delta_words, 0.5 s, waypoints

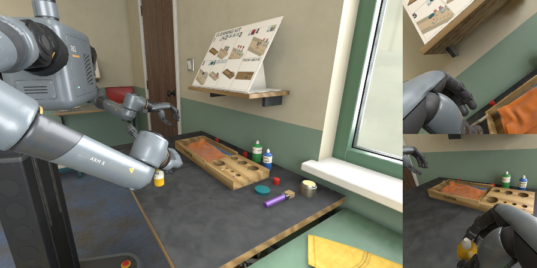R -140 311 635, -45 76 47, 72 0 69, 25, tips 17 25 123, 25 67 125, 6 67 125, -13 42 57. L -146 254 1067, 43 86 26, -74 50 -45, 25, tips 17 -26 123, 25 -67 124, 6 -67 124, -14 -67 121. Camera 417, 0 29 96, 100 1 0

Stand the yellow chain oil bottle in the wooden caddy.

R up 11 tipaway 0 close 15t501518495i499491498m500491497r500499501 L right 0 close 1t500500500i501499500m500500500r500500500
